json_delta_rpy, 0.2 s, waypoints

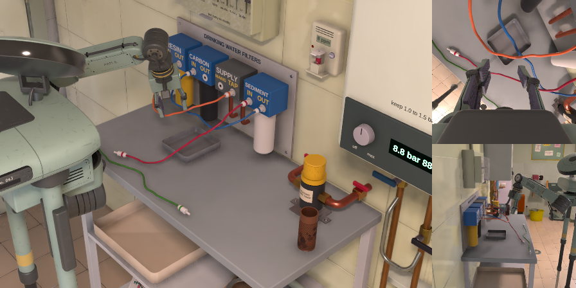R 618 135 201, 30 16 -94, 81 -57 16, 56. Base. Camera -373 -1306 1190, 53 66 -54, 78 -62 0

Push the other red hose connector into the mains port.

{"arm": {"position": {"x": -22.5, "y": 21.0, "z": -13.0}, "rotation": {"roll": -1.0, "pitch": 0.4, "yaw": 10.0}}, "base": {"forward": 0.2, "left": 0.0, "turn_left": 0.0}}
